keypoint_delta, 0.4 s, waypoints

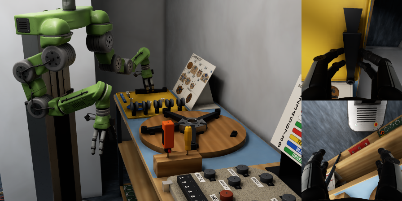R -215 723 1536, 0 100 0, 32 0 95, 126, tips 18 -74 147, 18 74 147, -18 74 147, -18 -74 147. L -19 751 2495, 14 99 5, -23 -2 97, 33, tips 18 24 146, 18 -25 147, -18 -24 147, -18 23 146. Base. Camera 782, 0 32 95, 100 1 0

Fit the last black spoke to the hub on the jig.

R501500500 L500506501504502475496499513t500485496i500520493m500521493r500479493 B500500500
